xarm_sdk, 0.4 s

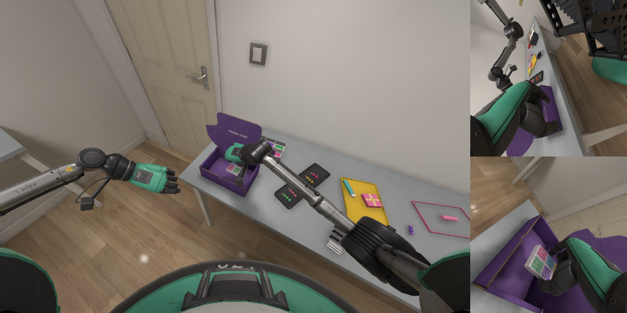R 500 -10 115, 32 -19 -93, 51 86 -1, 33, tips 15 14 124, 16 79 125, 6 45 62, -10 43 56, -22 42 51. L 357 222 167, 40 -16 -90, 34 94 -2, 26, tips 15 -18 125, 15 -76 125, 6 -43 74, -10 -40 66, -21 -39 60. Base. Head 0 48. Camera 86 0 640, 66 0 -76, 0 -100 0
right.set_servo_cartesian([500.1, -9.7, 115.1, -179.7, 22.2, 149.8])
right.set_gripper_position(289)
right.move_thumb(15.2, 14.1, 124.2)
right.move_index(15.6, 78.8, 125.3)
right.move_middle(6.0, 44.6, 62.4)
right.move_ring(-9.9, 42.8, 55.8)
right.move_little(-22.0, 42.1, 50.6)
left.set_servo_cartesian([357.1, 221.8, 167.3, -178.8, 25.5, 160.5])
left.set_gripper_position(234)
left.move_thumb(14.8, -18.0, 124.5)
left.move_index(15.2, -75.6, 125.3)
left.move_middle(6.0, -43.3, 74.4)
left.move_ring(-9.7, -40.3, 66.2)
left.move_little(-21.2, -38.7, 59.9)
base.move(0.0, 0.0, 0.0)
head.move(0.0, 48.0)

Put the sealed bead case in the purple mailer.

right.set_servo_cartesian([501.7, -16.8, 98.8, -180.2, 21.9, 150.3])
right.set_gripper_position(152)
right.move_thumb(16.0, 27.5, 122.3)
right.move_index(16.6, 65.0, 123.5)
right.move_middle(6.0, 44.7, 62.3)
right.move_ring(-10.0, 43.1, 55.7)
right.move_little(-21.6, 42.1, 50.5)
left.set_servo_cartesian([357.3, 221.6, 167.2, -178.8, 25.5, 160.5])
left.set_gripper_position(236)
left.move_thumb(14.7, -18.0, 124.6)
left.move_index(15.2, -75.6, 125.0)
left.move_middle(6.0, -43.3, 74.8)
left.move_ring(-10.3, -40.3, 66.2)
left.move_little(-20.5, -38.8, 60.0)
